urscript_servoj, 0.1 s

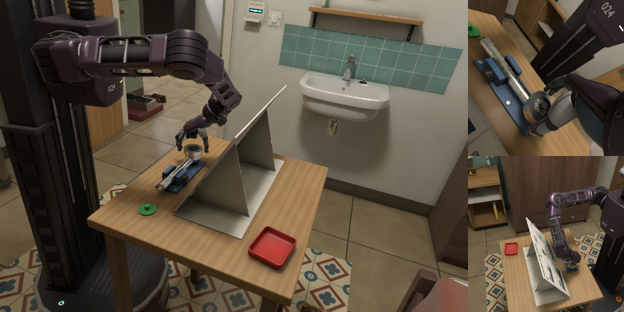R joints 103 9 -129 94 -39 70 56, 358 -1 865, 0 0 -100, -100 -4 0, 70, tips 13 -2 105, 20 80 105, 6 81 105, -8 34 55, -18 33 50. Torso joints 632. Base. Camera 541 -871 1356, -5 87 -50, 99 11 9
servoj([1.7946, 0.1484, -2.2441, 1.6368, -0.6843, 1.2162, 0.9703])
rq_move(33)
set_thumb([0.013, -0.002, 0.105])
set_index([0.020, 0.080, 0.105])
set_middle([0.006, 0.081, 0.105])
set_ring([-0.008, 0.034, 0.055])
set_little([-0.018, 0.033, 0.050])
set_torso([0.632])
set_base([0.000, 0.000, 0.0000])

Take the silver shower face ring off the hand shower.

servoj([1.7977, 0.3069, -2.2483, 1.7511, -0.6355, 0.9521, 1.3180])
rq_move(59)
set_thumb([0.013, 0.003, 0.105])
set_index([0.020, 0.076, 0.105])
set_middle([0.006, 0.077, 0.105])
set_ring([-0.008, 0.034, 0.054])
set_little([-0.018, 0.032, 0.050])
set_torso([0.633])
